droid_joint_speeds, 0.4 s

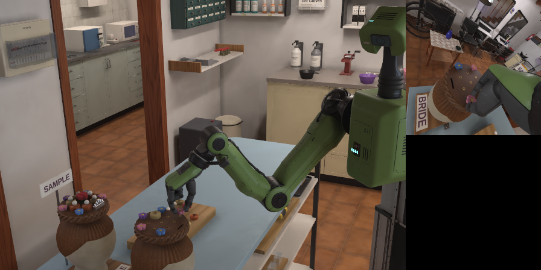R joints 38 2 105 -105 -2, 606 -173 1074, 3 -5 -100, 100 1 3, 8, tips 15 31 124, 15 63 125, 7 45 62, -11 43 56. Torso joints 762. Base. Camera 979 1012 1734, -33 -88 -33, -93 36 -3

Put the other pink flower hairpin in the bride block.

[-0.05, 0.00, -0.02, 0.08, 0.00, 1.00, 0.000, 0.000, 0.000, 0.000, 0.000, 0.000, 0.000, 0.000, 0.000, 0.000, 0.000, 0.000, 0.000, 0.000, 0.000, 0.000]
